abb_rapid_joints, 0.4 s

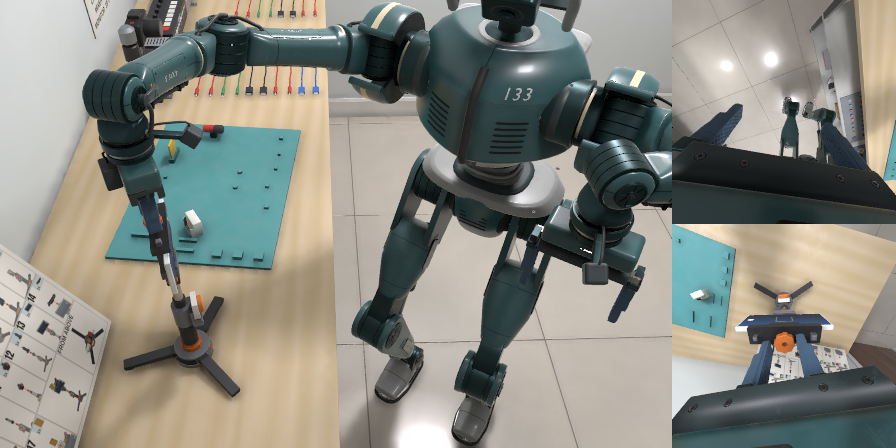R joints 108 36 -91 54 -83 106 -130, 580 -321 361, 1 1 -100, 52 85 1, 34. L joints 129 57 -107 112 -65 98 -127, 387 253 353, 0 0 -100, 0 -100 0, 110. Torso joints 374. Base. Camera 1003 269 1025, -59 -37 -71, -53 85 0
T_ROB_R: MoveAbsJ [108.4,35.9,-91.2,53.6,-83.3,105.9,-129.9], vmax, fine, tool0;
T_ROB_R: g_MoveTo 34.2;
T_ROB_L: MoveAbsJ [129.2,57.2,-106.6,111.9,-64.6,98.1,-126.6], vmax, fine, tool0;
T_ROB_L: g_MoveTo 110.0;
Set_torso [373.9];
Set_base [0.0,0.0,0.0];

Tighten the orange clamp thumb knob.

T_ROB_R: MoveAbsJ [108.4,36.0,-91.3,53.8,-83.3,105.7,-126.9], vmax, fine, tool0;
T_ROB_R: g_MoveTo 0.0;
